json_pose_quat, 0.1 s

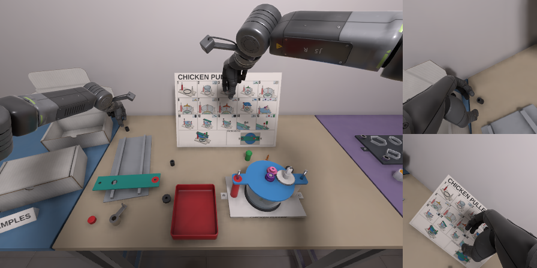R 600 -38 284, 5 1 -100, 98 18 5, 30, tips 14 24 124, 24 69 126, 6 69 126, -10 40 66, -22 39 60. L 678 420 75, 4 2 -100, -94 -32 -4, 30, tips 15 -24 124, 24 -69 125, 6 -69 125, -10 -40 66, -22 -39 59. Base. Camera 88 9 546, 75 6 -66, 8 -100 0
{"right": {"position": [0.600, -0.038, 0.284], "rotation": [0.017, 0.641, 0.767, 0.019], "gripper": 0.030, "thumb": [0.014, 0.024, 0.124], "index": [0.024, 0.069, 0.126], "middle": [0.006, 0.069, 0.126], "ring": [-0.010, 0.040, 0.066], "little": [-0.022, 0.039, 0.060]}, "left": {"position": [0.678, 0.420, 0.075], "rotation": [0.019, -0.814, 0.581, -0.011], "gripper": 0.030, "thumb": [0.015, -0.024, 0.124], "index": [0.024, -0.069, 0.125], "middle": [0.006, -0.069, 0.125], "ring": [-0.010, -0.040, 0.066], "little": [-0.022, -0.039, 0.059]}, "base": [0.000, 0.000, 0.000]}

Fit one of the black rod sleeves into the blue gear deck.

{"right": {"rotation": [0.017, 0.641, 0.767, 0.020], "ring": [-0.010, 0.040, 0.065], "little": [-0.021, 0.039, 0.059]}, "left": {"position": [0.698, 0.425, 0.052], "rotation": [0.021, -0.818, 0.574, -0.016], "little": [-0.021, -0.039, 0.059]}}
